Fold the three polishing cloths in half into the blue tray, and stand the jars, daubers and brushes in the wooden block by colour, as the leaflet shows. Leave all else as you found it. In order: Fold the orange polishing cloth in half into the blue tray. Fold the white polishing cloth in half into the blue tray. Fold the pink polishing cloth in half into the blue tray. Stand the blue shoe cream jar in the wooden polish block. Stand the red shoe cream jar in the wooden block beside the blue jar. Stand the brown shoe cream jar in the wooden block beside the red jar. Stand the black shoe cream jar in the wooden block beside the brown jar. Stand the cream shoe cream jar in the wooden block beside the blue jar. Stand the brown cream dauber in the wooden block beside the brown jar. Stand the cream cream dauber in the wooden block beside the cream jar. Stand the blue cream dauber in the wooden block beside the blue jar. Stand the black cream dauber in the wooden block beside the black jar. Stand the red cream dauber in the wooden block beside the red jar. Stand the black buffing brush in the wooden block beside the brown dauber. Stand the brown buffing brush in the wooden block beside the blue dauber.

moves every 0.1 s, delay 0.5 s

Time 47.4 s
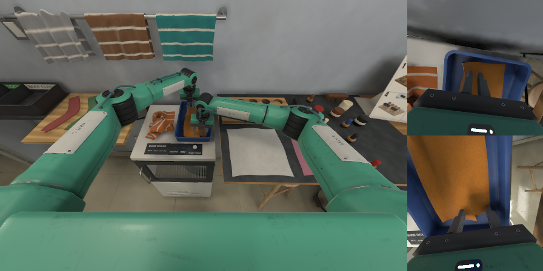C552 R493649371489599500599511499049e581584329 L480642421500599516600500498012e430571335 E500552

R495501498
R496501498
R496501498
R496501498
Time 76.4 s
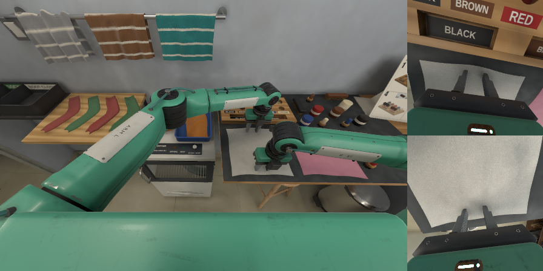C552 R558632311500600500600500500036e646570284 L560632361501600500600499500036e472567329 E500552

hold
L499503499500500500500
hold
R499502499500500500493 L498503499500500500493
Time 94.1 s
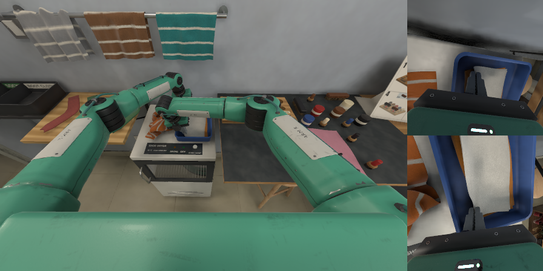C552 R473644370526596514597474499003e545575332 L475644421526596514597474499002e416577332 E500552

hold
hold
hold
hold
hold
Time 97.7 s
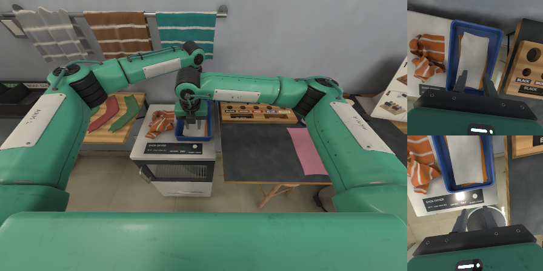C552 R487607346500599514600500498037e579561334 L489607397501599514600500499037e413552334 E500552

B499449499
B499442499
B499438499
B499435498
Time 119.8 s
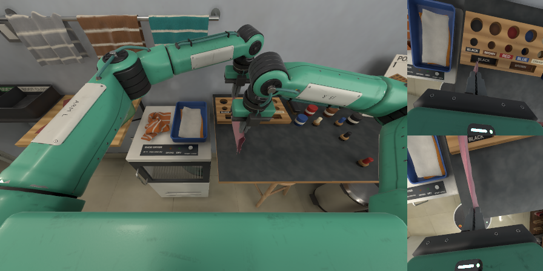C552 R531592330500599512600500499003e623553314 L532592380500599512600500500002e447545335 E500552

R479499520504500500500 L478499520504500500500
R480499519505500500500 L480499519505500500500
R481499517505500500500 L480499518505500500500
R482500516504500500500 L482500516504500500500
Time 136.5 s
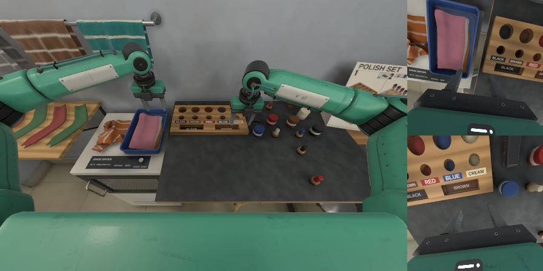C552 R539608353500600504600500500063e624564313 L446599365500600507600500500060e368551310 E500552

R520506503 L467497478499500500500
R518507503 L468497479498500500500
R517506502 L469497480
R515506501499500499500 L472498482
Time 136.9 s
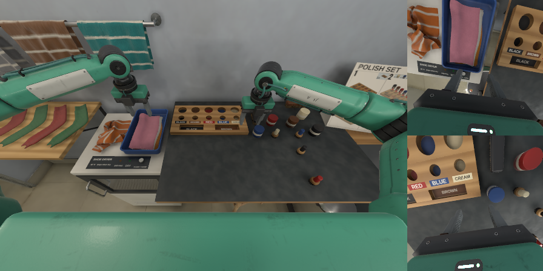C552 R550610355500600502600500500063e630564307 L432599356500600504600500500060e357551298 E500552

R513505501 L476498484499500501500
R510504501 L481498487
R508502501 L486498490499500500500
R505501500 L492499494
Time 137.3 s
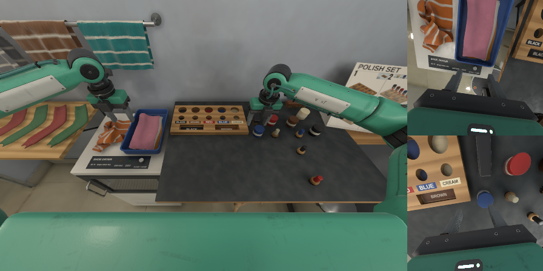C552 R559613357499600501600501500063e635565302 L417598346501600502600499500060e347552283 E500552

hold
L500499499
hold
hold
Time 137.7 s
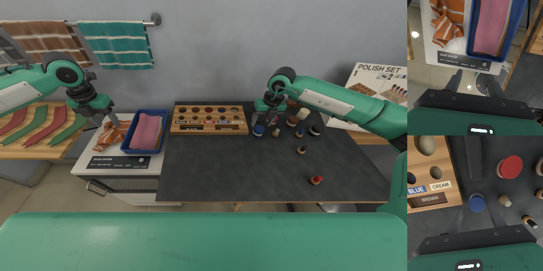C552 R564615358500600500600500500063e637566300 L406597340500600501600500500060e342553272 E500552

hold
L501499499
hold
hold
hold
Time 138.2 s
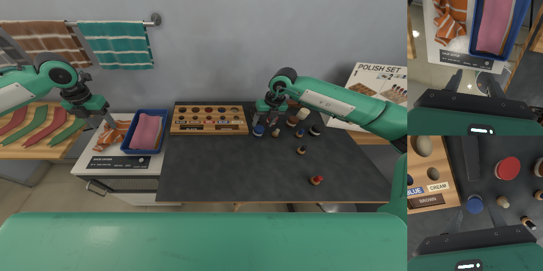C552 R565616358500600500600500500063e637566299 L404597338500600500600500500060e341553270 E500552

R500503499
R500506499
R501509500
R501510500
R500511499
R500512499
R500512499
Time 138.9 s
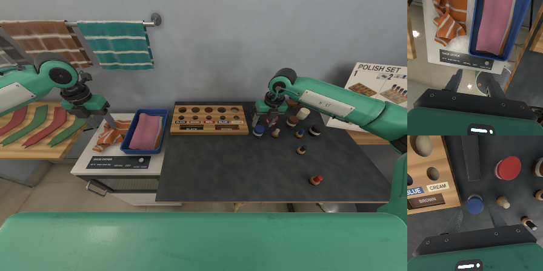C552 R565616358500600500600500500063e637566299 L404597339500600500600500500060e341553270 E500552

R500510499
R500508500
R500506500
R500503499
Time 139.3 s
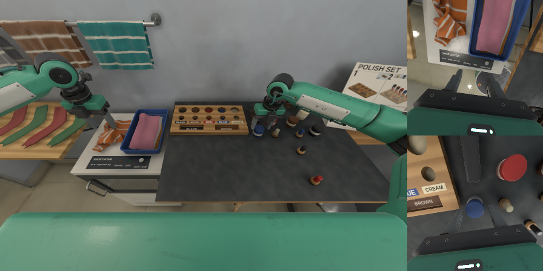C552 R565621358500600500600500500063e637568299 L404597339500600500600500500060e341553270 E500552

hold
hold
hold
hold
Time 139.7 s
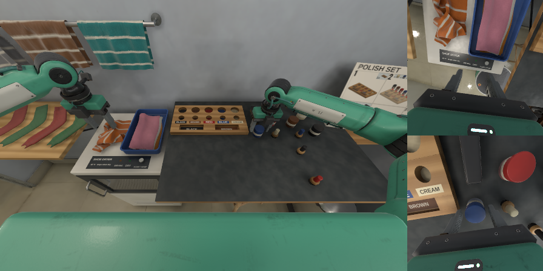C552 R565626358500600500600500500063e637570299 L404597339500600500600500500060e341553270 E500552

R501499499
hold
R501499500
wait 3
R500500499500500500497
hold
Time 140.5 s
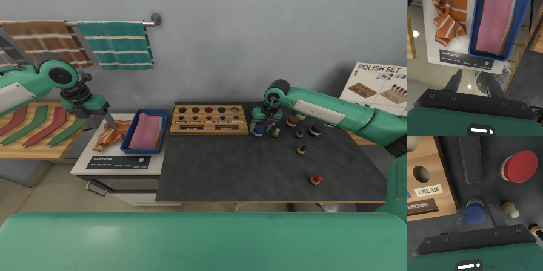C552 R565627358500600500600500500063e637570299 L404597339500600500600500500060e341553270 E500552

R501499499500500500497
R501499499
R500499499500500501497
hold
R501499499500500500497
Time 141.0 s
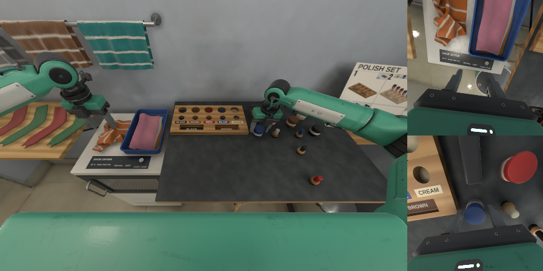C552 R565627358500600500600500500060e637570299 L404597339500600500600500500060e341553270 E500552

hold
R500499499500500500497
hold
R500500499500500500497
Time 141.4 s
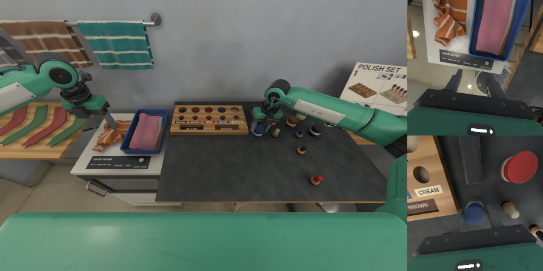C552 R565627358500600500600500500054e637570299 L404597339500600500600500500060e341553270 E500552

hold
R501500499500500500497
hold
hold
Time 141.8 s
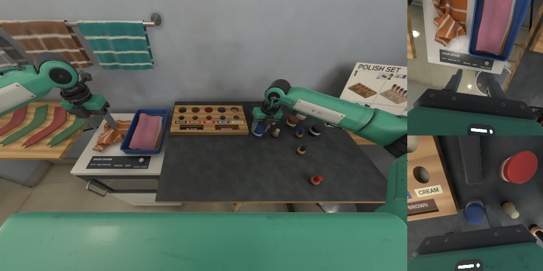C552 R565627358500600500600500500048e637570299 L404597339500600500600500500060e341553270 E500552

hold
R499493499
R498487499
R497482500
R496480501
R494481501
R492485502
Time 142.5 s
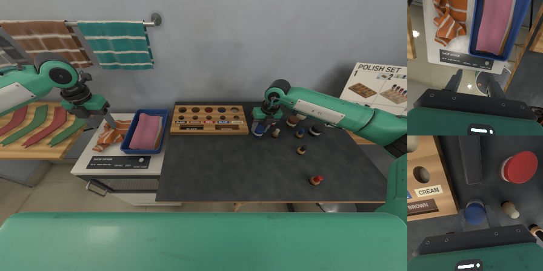C552 R565627358500600500600500500046e637570299 L404597339500600500600500500060e341553270 E500552

R489489507
R483491512e484495518
R475493518
R471494524
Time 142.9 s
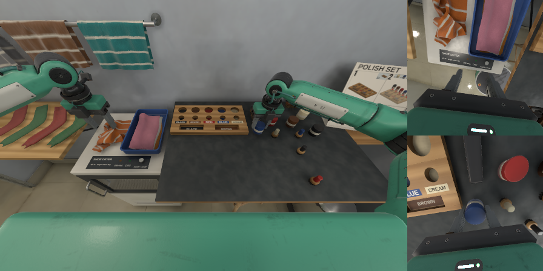C552 R564619359500600500600500500046e636568300 L404597339500600500600500500060e341553270 E500552

R469495527
R468495529
R469496528 L501499499
R473497525
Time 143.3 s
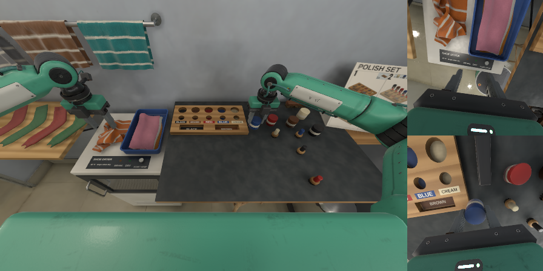C552 R557615363500600500600500500046e632566305 L404597339500600500600500500060e341553270 E500552

R479499521
R483500519
R484502519
R485504518
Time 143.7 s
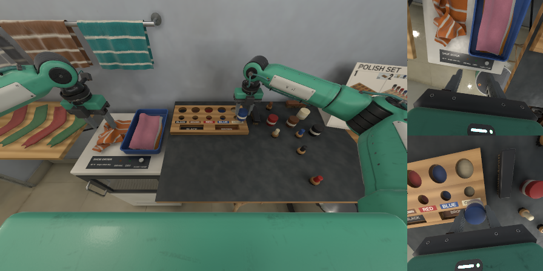C552 R544613375500600499600500500046e619566317 L404597338500600500600500500060e341553270 E500552

R485506518501500500500
R486506517
R488506515
R490505513
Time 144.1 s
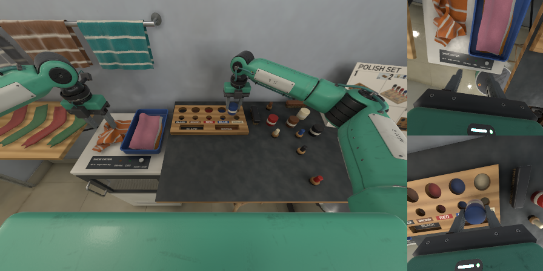C552 R534613385500600499600500500046e606565324 L404597338500600500600500500060e341553270 E500552

R493504510
R494503508
hold
hold
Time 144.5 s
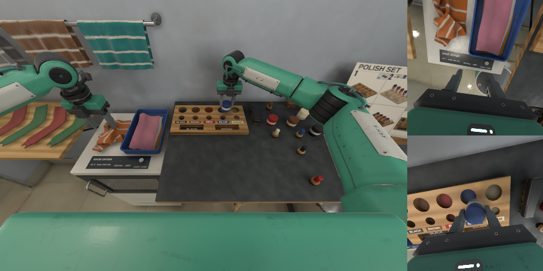C552 R527616393500600500600500500046e596566329 L404597338500600500600500500060e341553270 E500552

hold
hold
R501500499
R501502500
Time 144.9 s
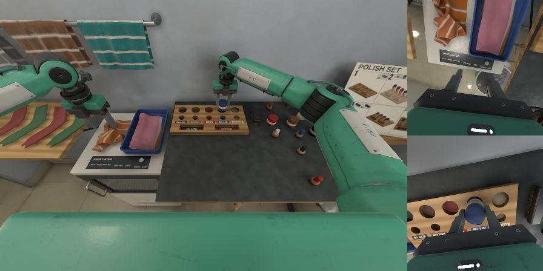C552 R524618398500600500600500500046e590566331 L404597338500600500600500500060e341553269 E500552

R501503499
R501503499
R501503499
R501503498
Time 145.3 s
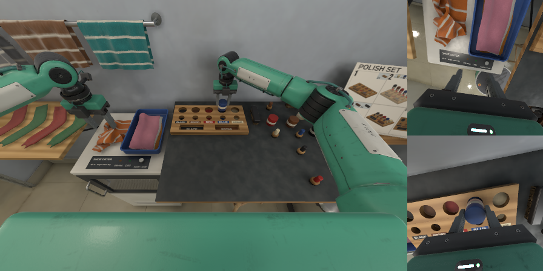C552 R524618398500600500600500500046e589566331 L404597338500600500600500500060e341553270 E500552

R501503498
R501502499
hold
hold
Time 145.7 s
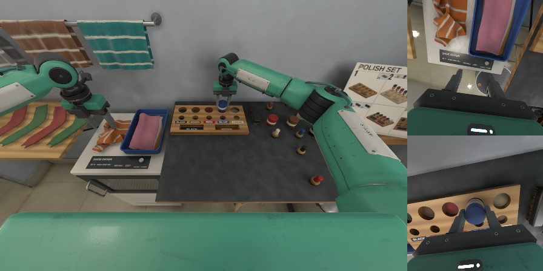C552 R524620398500600500600500500046e589567331 L404597338500600500600500500060e341553270 E500552

hold
R501500499
R501502499
R501503498
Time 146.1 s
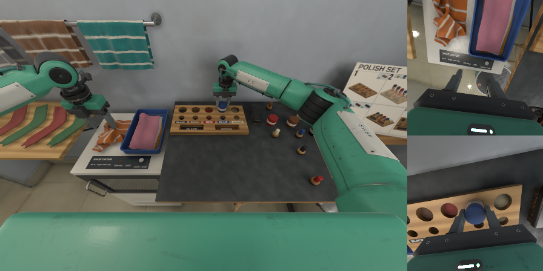C552 R524622398500600500600500500046e589568331 L404597338500600500600500500060e341553270 E500552

R501503498
R501504499
R501504499
R501503499
R501502499
hold
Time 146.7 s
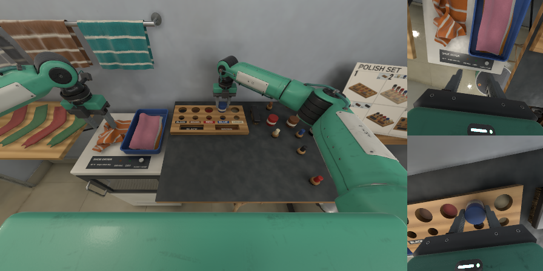C552 R524623398500600500600500500046e589568331 L404597338500600500600500500060e341553270 E500552

hold
R501502499500500500512
hold
hold
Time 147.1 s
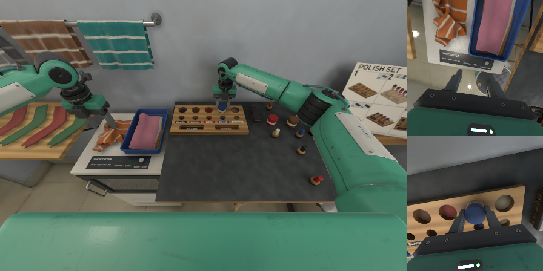C552 R524624398500600500600500500046e589569331 L404597338500600500600500500060e341553270 E500552

hold
hold
hold
hold
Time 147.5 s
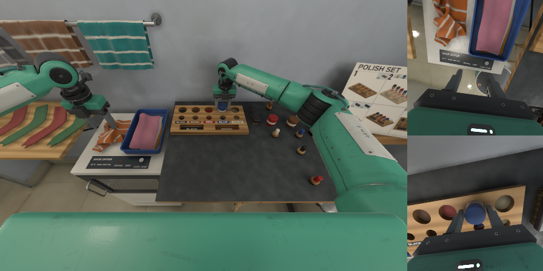C552 R524625398500600500600500500058e589569331 L404597339500600500600500500060e341553270 E500552

R501493499
R501487499
R501483499
R501483498
R504484498
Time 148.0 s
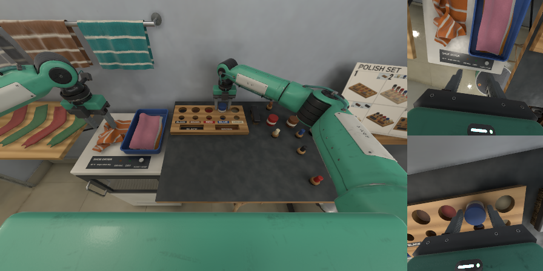C552 R524625398500600500600500500058e589570331 L404597338500600500600500500060e341553270 E500552

R508487497500500500503
R518489494
R529489490
R541490486
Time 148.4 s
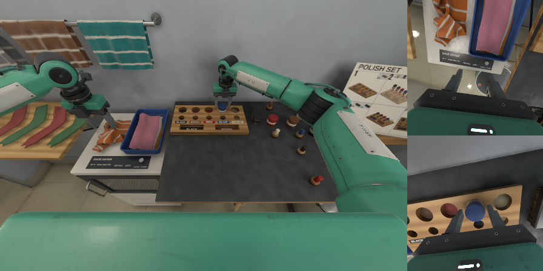C552 R524621398500600500600500500058e589568331 L404597338500600500600500500060e341553270 E500552

R547491484
R548493483
R547494484500500500503
R543496485
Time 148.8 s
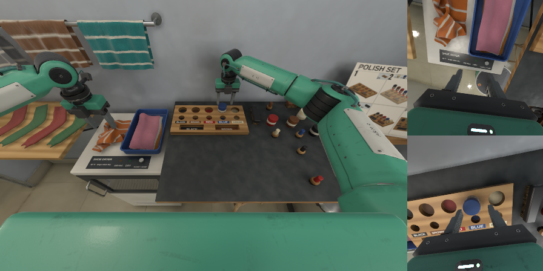C552 R528615397500600500600500500061e593565330 L404597338500600500600500500060e342553270 E500552

R539498487
R534500488
R532501489
R532503489
